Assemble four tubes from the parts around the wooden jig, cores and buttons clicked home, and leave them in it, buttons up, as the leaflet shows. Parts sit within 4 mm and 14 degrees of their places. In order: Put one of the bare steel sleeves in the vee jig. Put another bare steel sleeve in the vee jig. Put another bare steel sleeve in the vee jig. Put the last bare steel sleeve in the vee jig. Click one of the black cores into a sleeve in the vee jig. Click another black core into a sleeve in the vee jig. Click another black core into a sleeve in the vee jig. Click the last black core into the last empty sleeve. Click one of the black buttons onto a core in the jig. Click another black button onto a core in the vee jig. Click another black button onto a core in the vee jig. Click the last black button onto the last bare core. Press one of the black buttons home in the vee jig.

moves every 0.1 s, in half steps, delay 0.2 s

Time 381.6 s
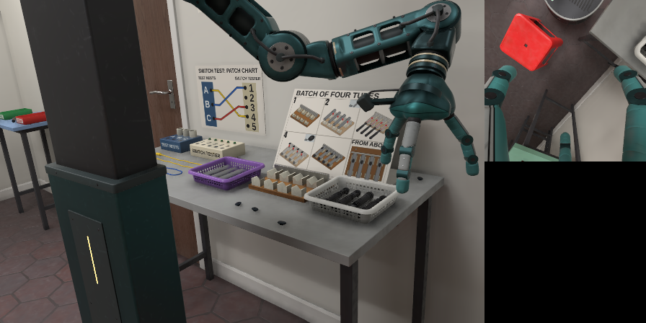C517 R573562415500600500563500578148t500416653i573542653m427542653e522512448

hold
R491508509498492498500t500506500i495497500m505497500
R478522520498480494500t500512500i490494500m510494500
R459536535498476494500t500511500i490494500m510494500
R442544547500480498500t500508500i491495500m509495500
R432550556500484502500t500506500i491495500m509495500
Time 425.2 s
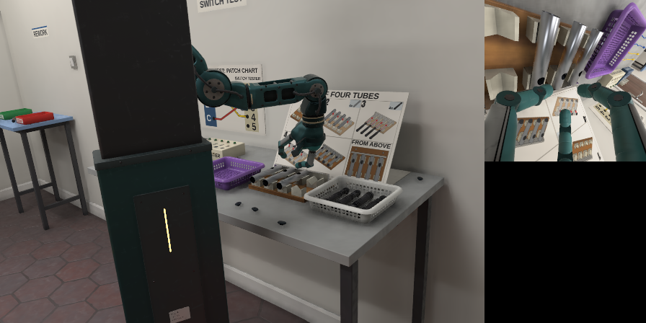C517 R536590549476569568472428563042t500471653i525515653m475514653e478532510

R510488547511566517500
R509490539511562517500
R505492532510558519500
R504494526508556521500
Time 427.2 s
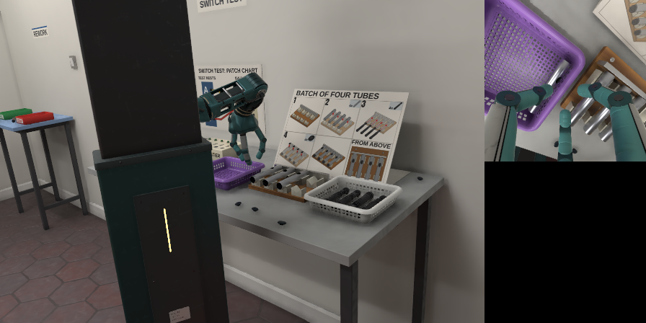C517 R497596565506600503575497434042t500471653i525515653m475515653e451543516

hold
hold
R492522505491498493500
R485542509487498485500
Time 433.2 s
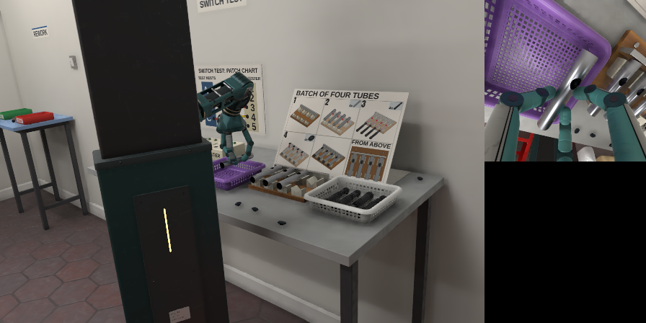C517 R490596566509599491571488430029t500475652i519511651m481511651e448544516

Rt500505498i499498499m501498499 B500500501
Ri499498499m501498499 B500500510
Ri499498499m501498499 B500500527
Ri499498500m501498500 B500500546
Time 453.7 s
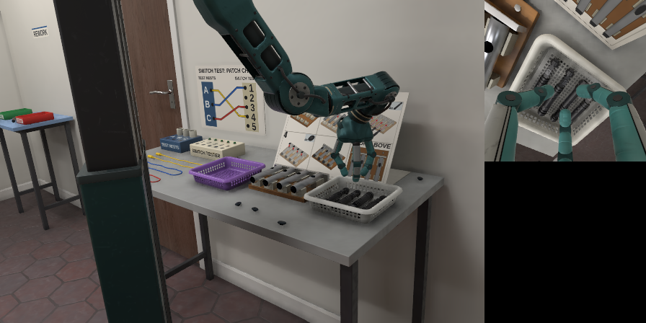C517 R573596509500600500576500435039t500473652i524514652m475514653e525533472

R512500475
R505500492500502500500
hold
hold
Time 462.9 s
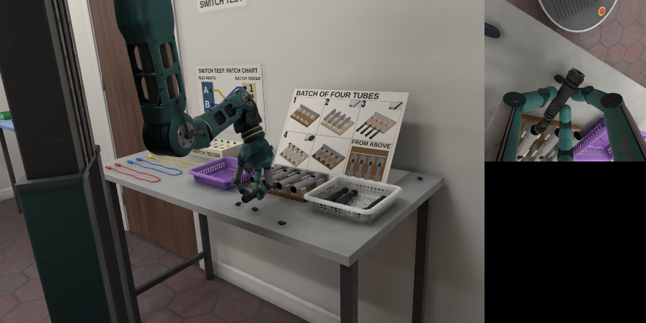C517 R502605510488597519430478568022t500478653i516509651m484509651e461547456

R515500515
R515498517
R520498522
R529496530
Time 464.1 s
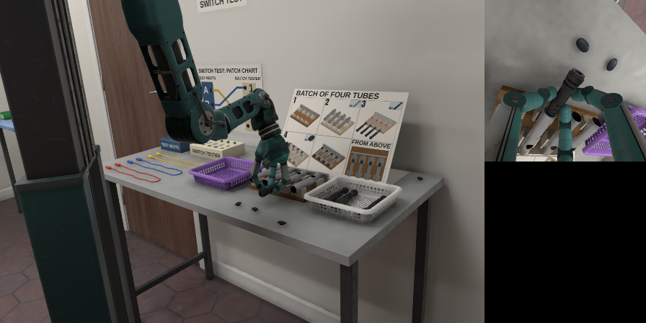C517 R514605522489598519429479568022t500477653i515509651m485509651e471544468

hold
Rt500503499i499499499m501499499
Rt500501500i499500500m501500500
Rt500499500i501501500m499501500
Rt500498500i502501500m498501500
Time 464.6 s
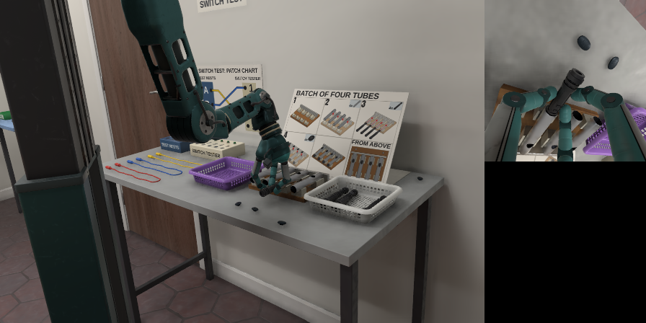C517 R514605522489598519429479568023t500477653i516509651m484509651e471544468

Rt500498499i502501500m498501500
Rt500498499i503502500m497502500
Rt500494500i507504501m493504501
Rt500496500i507504501m493504501
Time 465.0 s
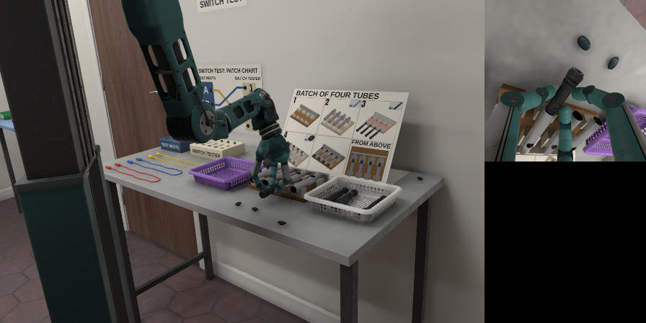C517 R514605522489598519429479568027t500474653i517510651m483510652e471544468

Rm494503501
Ri503502501
hold
hold
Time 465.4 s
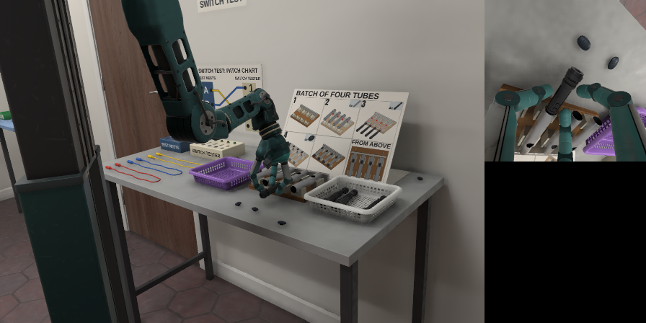C517 R514605522489598519429479568041t500470652i525514652m475514653e471544468

R499478492498496498500
R495462482497490492500t500503500i497498500m503498500
R477472470496472478500t500505500i495497500m505497500
R460490457495454464500t500505500
R452500450497444458500t500505500i495497500m505497500
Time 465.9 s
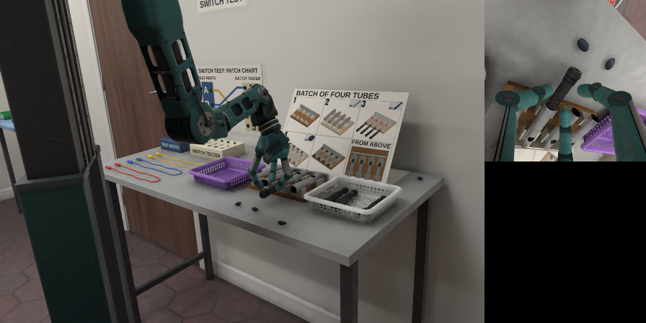C517 R514601520491598518427481565041t500471652i525514653m475514653e469544467

R454504452501446458500t500505500i495497500m505497500
R467522467504460470500t500505500i495497500m505497500
R485540483503478484500t500505500i495497500m505497500
R504538504t500505500i495497500m505497500
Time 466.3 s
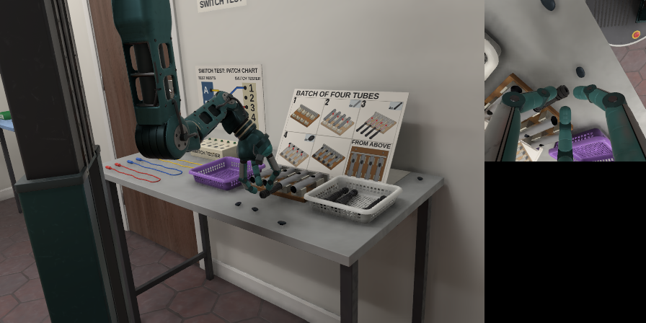C517 R505601509515597517405509531025t500479652i518510653m482510653e455546442

R518524521500498500500t500505500i495497500m505497500
R529510534t500505500i495497500m505497500
R537502541t500505500i495497500m505497500
R542498543t500505500i495497499m505497499
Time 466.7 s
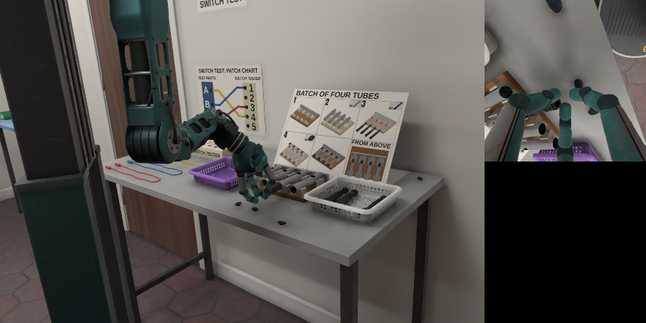C517 R506607511518597518404513525012t500485652i512507653m488507653e456547445

R539496541t500505500i494497499m506497499
R531498530t500505500
R520498520t500505500
R513498515t500514492i483490488m517490488
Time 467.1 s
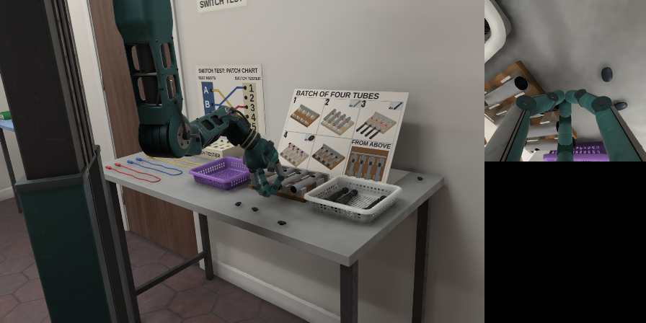C517 R514607519517597518404512525001t500490653i507504653m493504653e459547453

R511498511t500526482i468481472m532481472
R509498509t500534473i459476457m540477457
R509498507502500498500i460477458
hold
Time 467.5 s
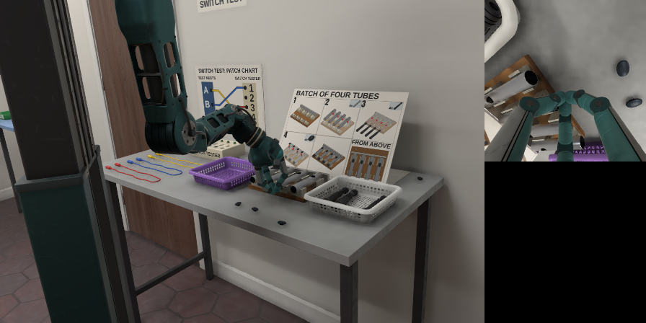C517 R516607522517597518404512525000t500494652i506503652m495503652e461546457

hold
R500498498t500529478i464479464m536479464
R491498491t500516489i478487482m521488482
R487502483t500498498i499499497m501499497
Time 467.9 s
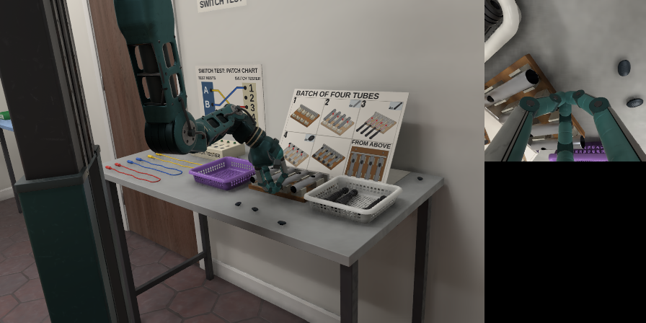C517 R516607522518597518404513525000t500494652i505503652m495503652e461547457

R484498481t500492500i507504500m493504500
R487476487t500493501
R495454490t500496501i504502501m496502501
R523448486496508504500t500494501i506504501m493504501
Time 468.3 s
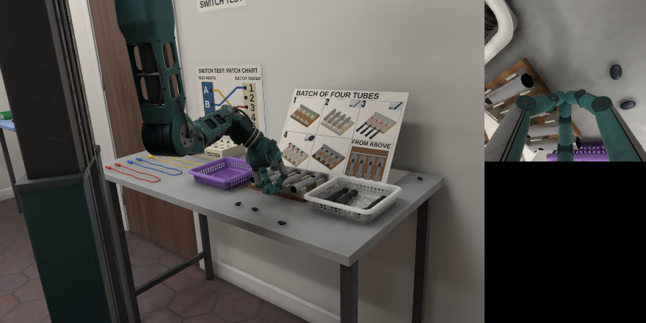C517 R514606519518597519404513525004t500489651i509505651m491505651e459547453

R555458480493516509500t500489500i510506500m490506500
R584476473491522511500t500487500i512507500m488507500
R602492468489528513500
R610498465489530513500
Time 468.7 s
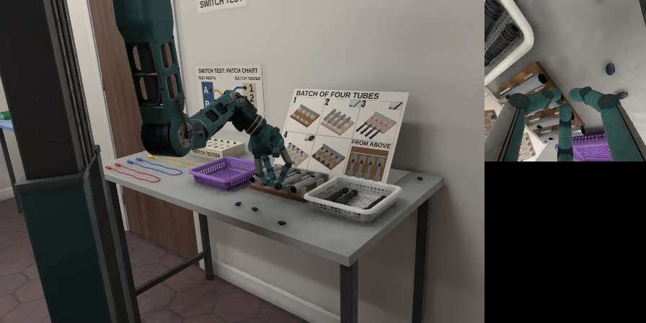C517 R519597516516597516405511530020t500481653i515509652m484509652e461547455

R610500467489528513500
R606500465489528513500
R602500468491526513500
R582500473493520511500
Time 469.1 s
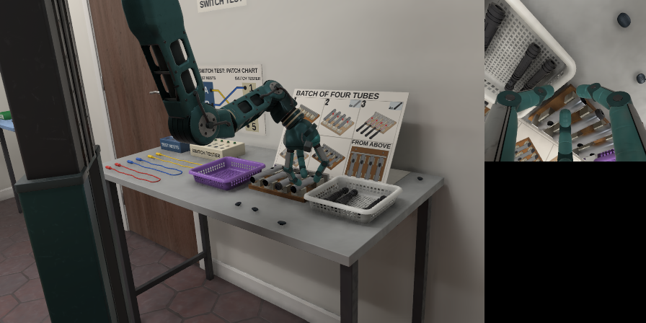C517 R541596509508599506412505548039t500472652i524514652m476514652e474544467

R559498481497514506500
R529498490498508502500
hold
hold
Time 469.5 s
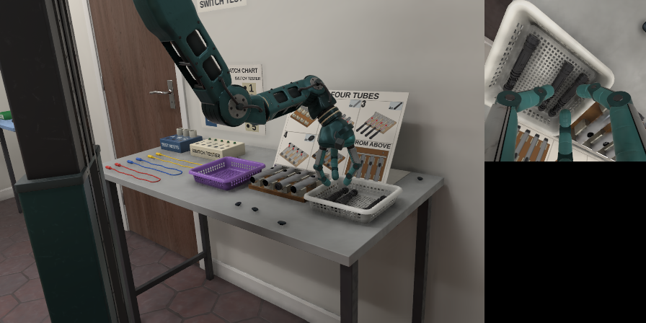C517 R559596503500600500421500562039t500472652i524514652m476514652e492536475

hold
R502526504500502500500
R504552506
R502556506
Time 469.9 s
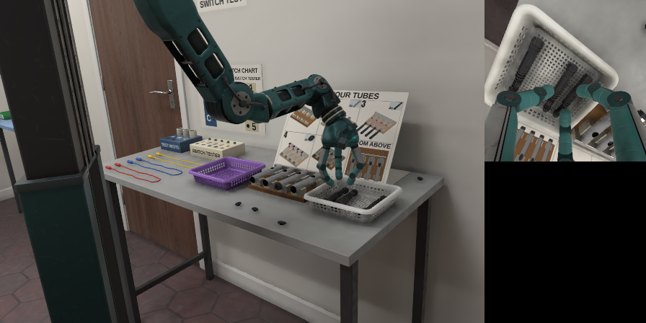C517 R559596502500600500422500562039t500472652i524514652m476514652e492536475

R502546504
R504534500
R506524496
R504518496
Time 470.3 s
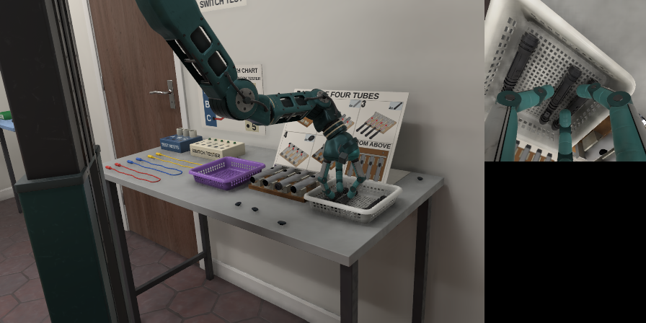C517 R560608503500600500422500563039t500472652i524514652m476514652e495534477

R500516498
R500510500
hold
hold
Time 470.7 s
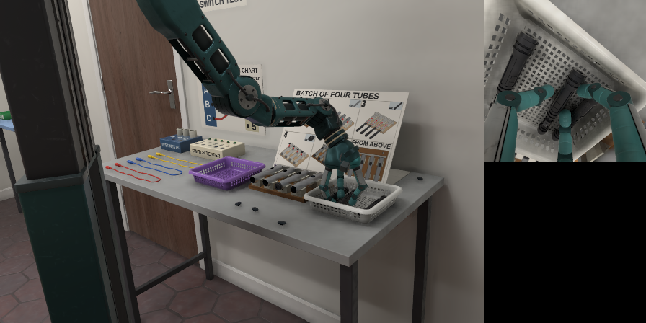C517 R561612503500600500422500563039t500472652i524514652m476514652e496533478

Rt500503500i498499500m502499500
Rt500508500i493496500m507496500
Rt500504500i497499500m503499500
Rt500504499i494497498m506497498
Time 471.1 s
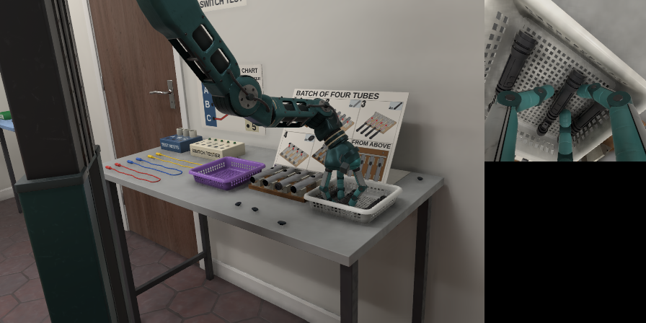C517 R561612503500600500422500563038t500473652i524514652m476514652e496533478

Rt500504499i494497498m506497498
Rt500504498
hold
Rt500505498i497498499
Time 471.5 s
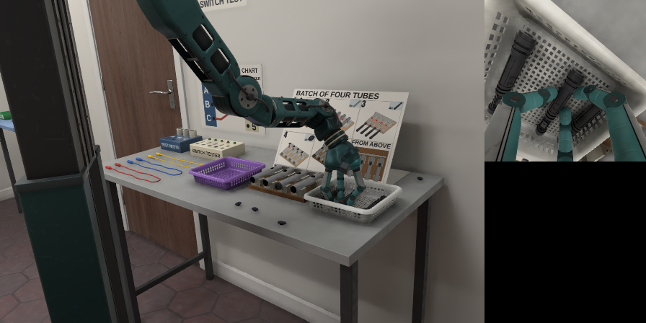C517 R561612503500600500422500563026t500478652i518510651m482511651e496533478

R500498500
R500488500
R500472500
R500452500
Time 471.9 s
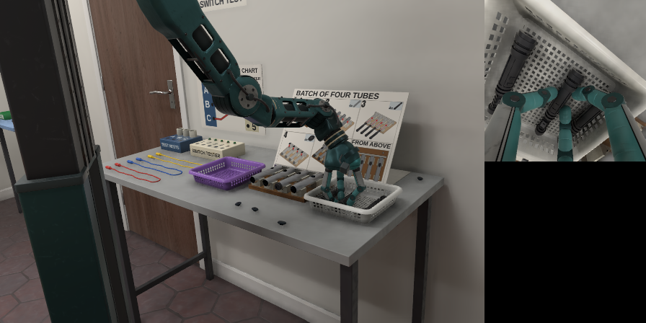C517 R561611503500600500422500563024t500478652i517510651m483510651e496533477

R500440500
R500442500
R500454500
R500476500
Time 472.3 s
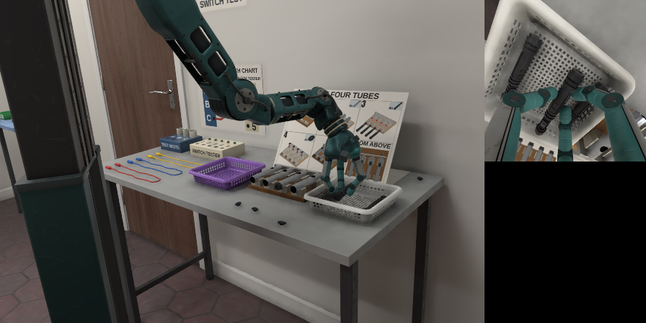C517 R561601503500600500422500563024t500478652i517510651m483510651e494535476

R500492500
hold
hold
R472498498500502498500
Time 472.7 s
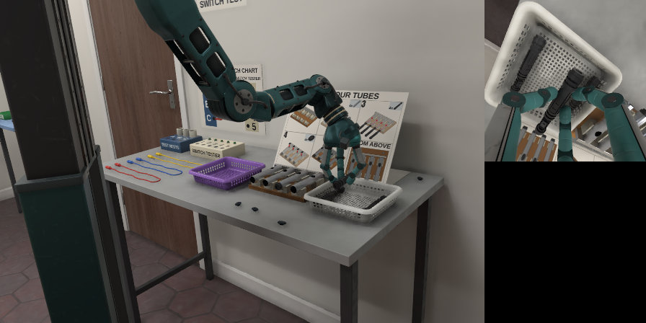C517 R561596503500600500422500563024t500478652i517510651m483510651e493535476

R442498497498504496500
R409498493496504494500i498497499m502497499
R389498493495504492500i498497499m502497499
R379498492495506492500t500504499i498497499m502497499
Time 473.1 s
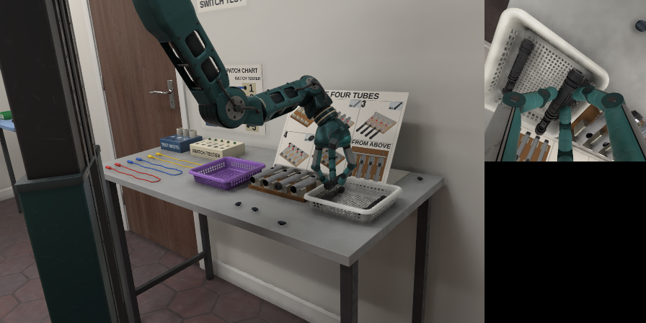C517 R550596502503600498423503564024t500478652i517510651m483510651e484540472

R379498492495506492500i498497499m502497499
R381504492495506492500i498497499m501497499
R387512491494506495500t500505498i498497499m501497499
R413520493496504496500i499497499m501497499
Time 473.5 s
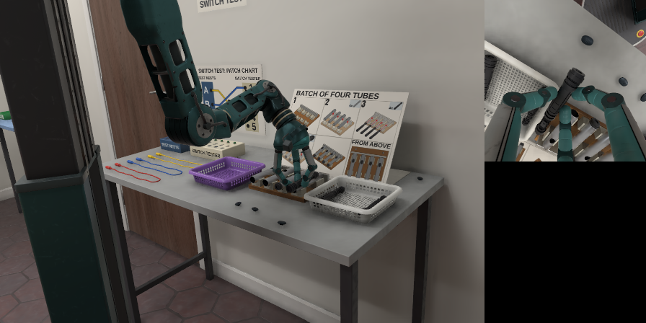C517 R524596501510599495427511567024t500478652i517510651m483510651e467546462

R442524497498502498500i499497499m501497499
R470518498498502500500i499497499m501497499
Ri499497499m501497499
Ri499497499m501497499
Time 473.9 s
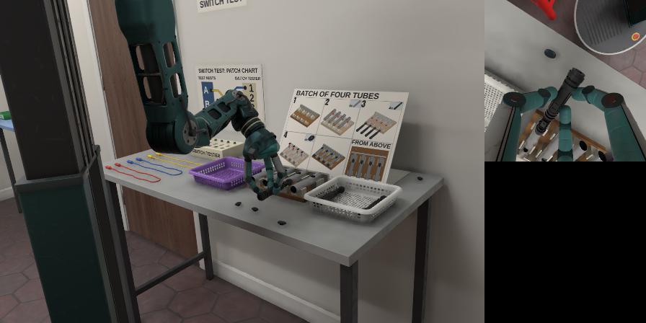C517 R511600499512599492429514569024t500478652i517510651m483510651e461547457

Ri499497499m501497499
R500502502i499497499m501497499
R500520506i499497499m501497499
R505536510500500498500i499497499m501497499
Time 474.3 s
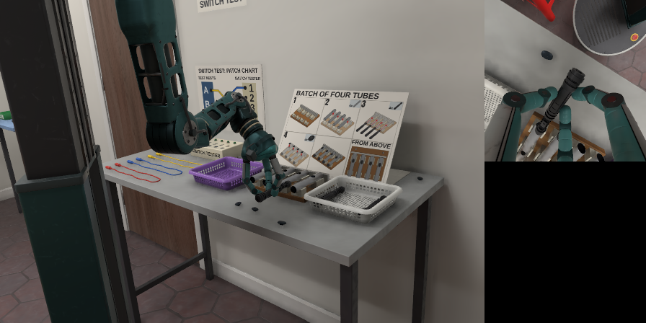C517 R511600499512599492429514569024t500478652i517510651m483510651e462546457

R509532511i499497499m501497499
R513518515i499497499m501497499
R515506517i499497499m500497499
R515500515i499497499m500497499
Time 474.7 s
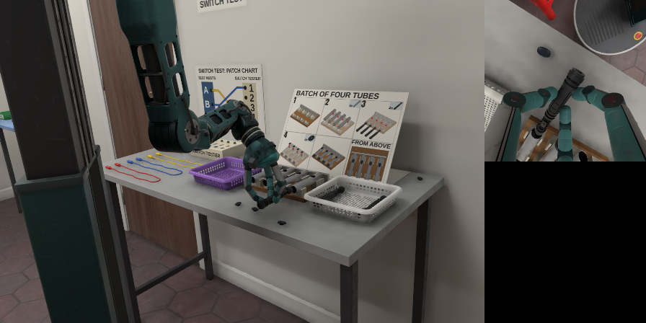C517 R512606502513599492429515569024t500478652i517510651m483510651e463546460

R515498515i499497499m500497499
R520498518i499497499m501497499
R524498526i499497499m500497499
R529496532i497498499m503498499
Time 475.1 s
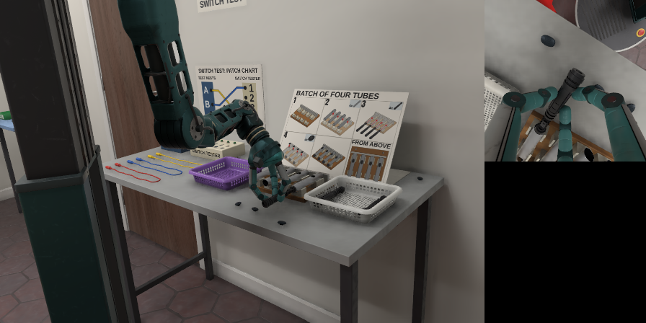C517 R515606505512599492429515569024t500478652i517510651m483510651e465546463

R526498528
R520498520
R515500517
R515498515
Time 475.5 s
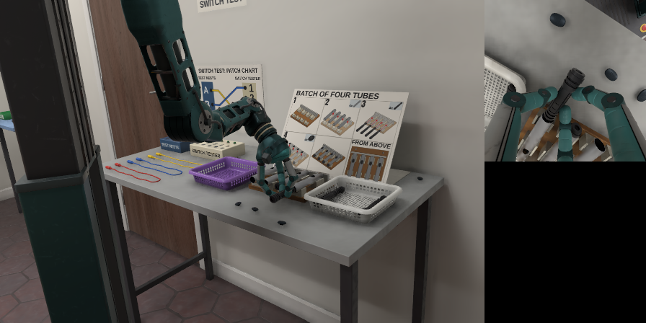C517 R521606511512599492429515569024t500478652i517510651m483510651e469544471

R511498511
Rm501500500
hold
hold
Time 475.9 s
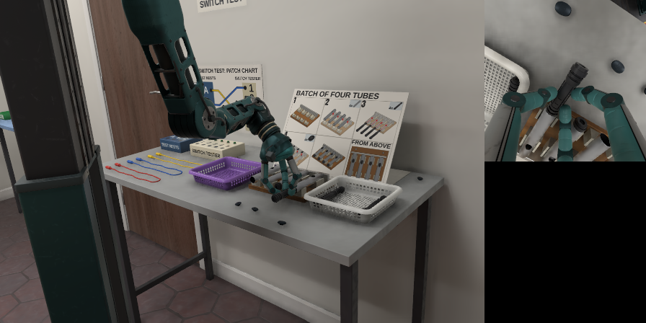C517 R523605513513599492429515569022t500478652i516509651m485509651e471543473

R498498498504498500500
R498494498508498501500
R504498504
R509502507
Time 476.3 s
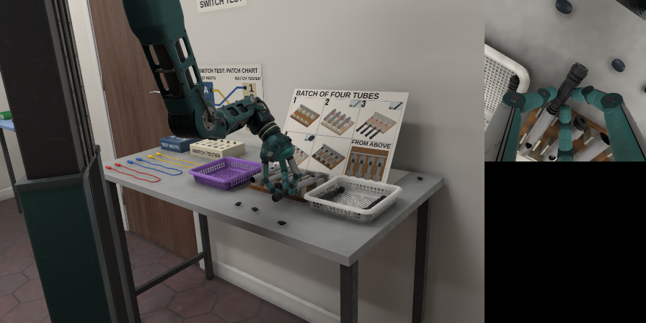C517 R523605513513599494428514568022t500478652i516509651m484509651e471543473

R507502507
hold
hold
hold
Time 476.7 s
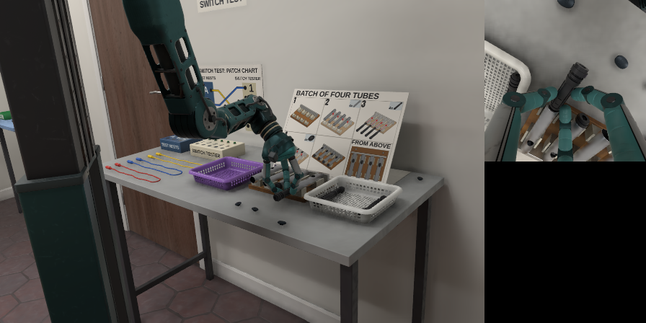C517 R524605514512599495428512569022t500478652i516509651m484509651e471543473

Rt500504498
Rt500502499i501500500m499501500
Rt500497500i506503501m494504501
Rt500493500i509505501m490506501
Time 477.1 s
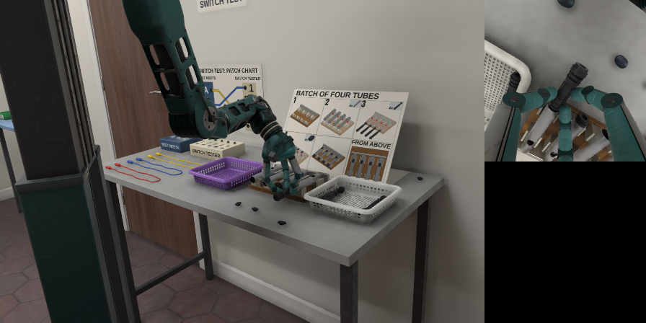C517 R524605514512599495428512569023t500477652i516509651m484509651e471543473

Rt500493500i509505501
Rt500496500m495503501
Ri502501500
hold
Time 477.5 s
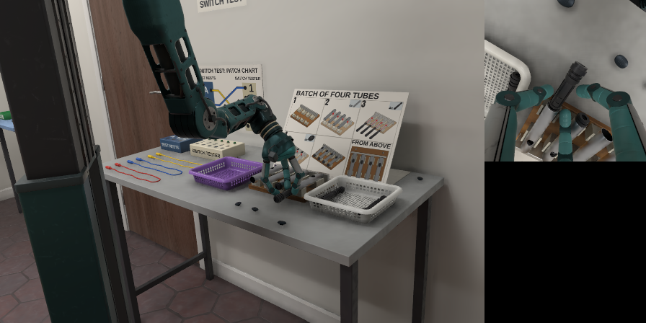C517 R524605514512599495428512569042t500470652i525515653m475514652e471543473

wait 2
R494480497502496498500
R485462487504488498500t500502500i498499500m503498500
R469472464509466493500t500505500i496498500m505497500
R457492441515446489500i496498500
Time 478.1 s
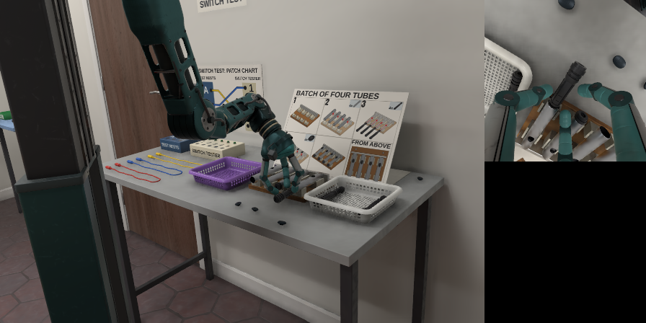C517 R524602514513599497427512567043t500470652i526515652m474515653e471543472

R454502429517438489500t500505500i496498500m505497500
R459508435517442491500t500505500i496498500m505497500
R473526460511462493500t500505500i496498500m505497500
R489542485506482498500t500505500i496498500m505497500
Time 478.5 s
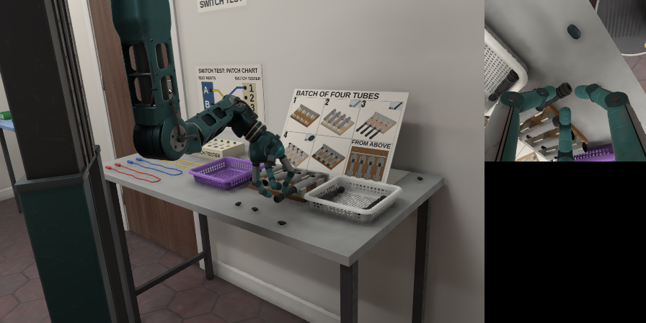C517 R514601501518597515406512532029t500477652i521512652m481511653e453546442

R509536509t500505500i496498500m505497500
R522518522t500505500i496497500m505497500
R533504535t500505500i496497500m505497500
R539500541t500505500i496497500m505497500
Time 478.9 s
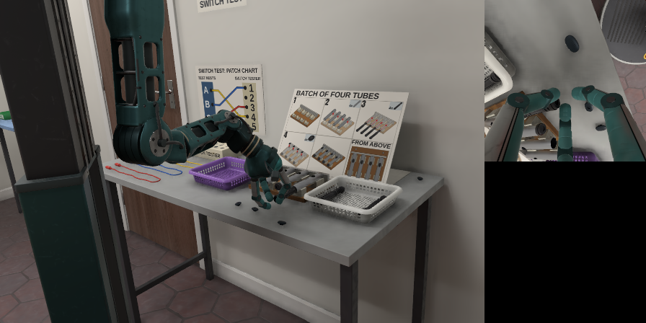C517 R515607502517597519404513525017t500484652i516509653m487508653e451546440

R542498543t500505500i495497500m505497499
R537498539t500505500i495497500m505497499
R527498530t500505500i495497500m505497500
R518498519t500505500i495497500
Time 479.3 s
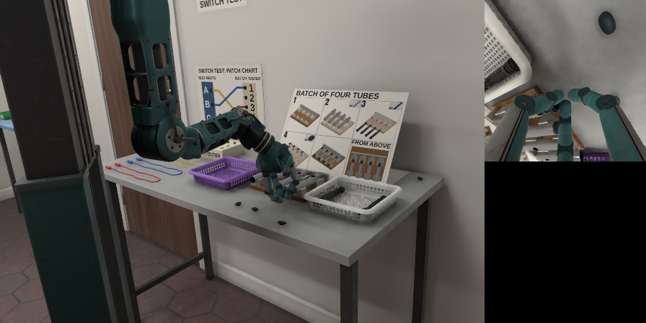C517 R523607510517597519404512525004t500490652i511506653m493504652e458547450

R513498513i495497500
R511498511t500508496i490494495m511494494
Rt500522487i474485480m527485479
R509498507t500532477i463479464m537478463
